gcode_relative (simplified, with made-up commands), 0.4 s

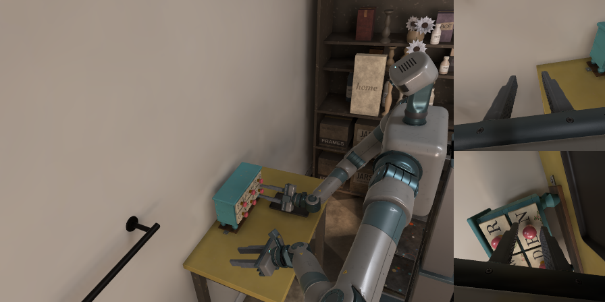R 658 -92 85, 100 1 -1, -1 49 -87, 42. L 513 429 230, 90 0 -43, 0 -100 0, 48. Base. Camera 54 1116 1199, 46 -71 -53, -87 -48 -11

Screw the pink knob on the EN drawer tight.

T1 G91 G1 X-44.1 Y-5.2 Z14.3 A-14.0 B12.2 C1.0 S41.7
T2 G91 G1 X-0.4 Y0.0 Z0.1
